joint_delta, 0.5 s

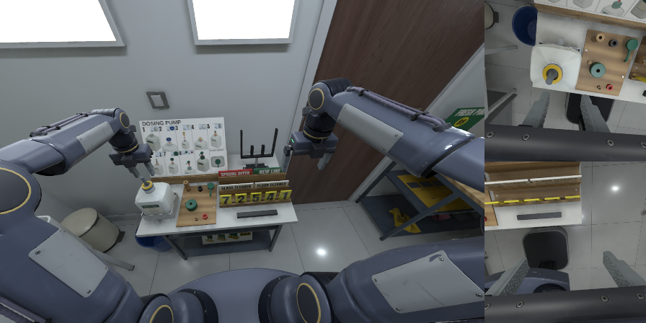R joints 3 2 17 93 -20 90 15, 377 -237 1180, 0 0 -100, 0 -100 0, 110. L joints 0 22 -6 80 -18 77 2, 492 315 1087, 0 0 -100, 5 -100 0, 46. Torso joints 536. Base. Camera 53 -9 1552, 70 -8 -71, -11 -99 0

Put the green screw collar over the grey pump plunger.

R500501500499500500500500 L435528502653486354680521 B500500500
